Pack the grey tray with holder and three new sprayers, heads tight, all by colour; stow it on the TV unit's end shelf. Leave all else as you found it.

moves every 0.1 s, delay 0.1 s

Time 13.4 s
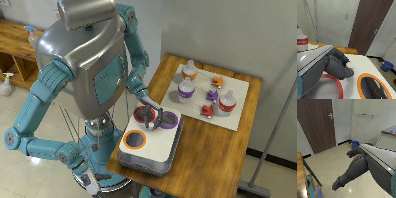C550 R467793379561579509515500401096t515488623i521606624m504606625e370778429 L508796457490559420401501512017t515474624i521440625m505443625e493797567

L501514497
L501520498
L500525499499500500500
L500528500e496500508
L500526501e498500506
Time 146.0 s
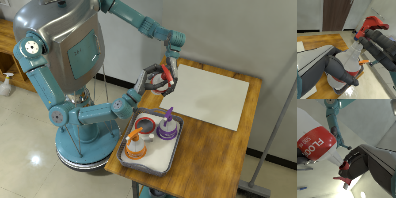C550 R520736478598492517481451585027t516524624i521566625m504566625e412773457 L514760486425548454435458563080t514501626i521401626m504411627e505757584

R500505503 L501496498
R500505502 L500497499
R499504502 L500497499
R499503503500501500500
R500503503499503502500 Lt502480502
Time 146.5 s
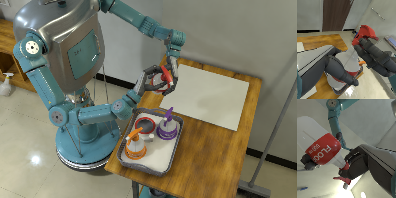C550 R520739479598491517481451585027t516524624i521566625m504566625e411775458 L515758485425548454435458563080t514501626i521402626m504411627e505756583

R500502503499506504500
R500501503498512506500
R500501503497516508500t501517496i500490498m501497499
R500501503497514507500e485483475 Lt504480502
R500501502498510505500
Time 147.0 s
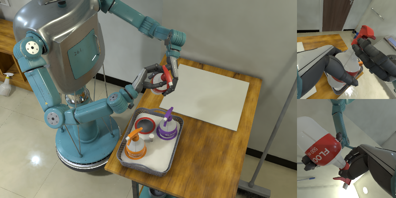C550 R520739479600499501499452588027t515524624i521566625m504566625e406774453 L515758485425547454435458563080t513501626i521402626m504411627e505756583

R500501502499508504500
R501500506499506504500
R501500506498506503500
R500499506499506503500
R499501502499507504500t503515497i500492498e505434478
